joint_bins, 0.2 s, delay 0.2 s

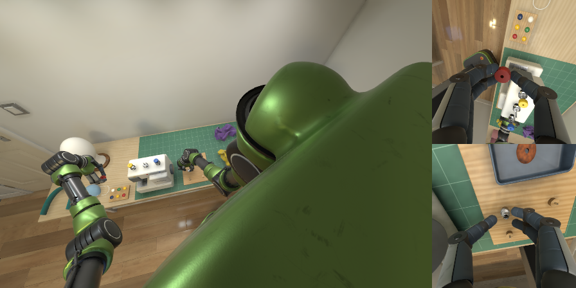R joints 9 6 60 40 -50 103, 496 -241 814, -4 -4 -100, -70 -71 5, 24, tips 0 -20 144, 12 20 146, -12 21 146. L joints -8 38 60 13 -73 154, 703 122 1090, -17 10 -98, 82 -54 -19, 18, tips 0 18 145, 12 -17 146, -12 -17 146. Torso joints 841. Base. Camera 78 -54 1832, 33 -41 -85, -78 -62 0

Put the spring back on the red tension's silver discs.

128 128 128 128 128 128 56 128 128 128 128 128 128 128 128 128 128 128 128 128 128 128 4 128 128 128 128 128 128 128 128 128 128 128 128 128
